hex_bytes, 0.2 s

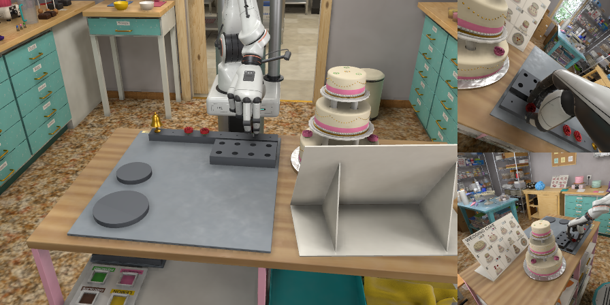R 69 624 1262, 0 100 0, -21 0 -98, 23, tips 22 45 176, 34 89 178, 9 89 178, -14 58 81, -31 58 74. Base. Camera 694, -1 50 87, 100 2 0

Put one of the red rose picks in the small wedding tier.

81480B681800800800EF38008008008008008008008008008048147F17F880C7EC800800800
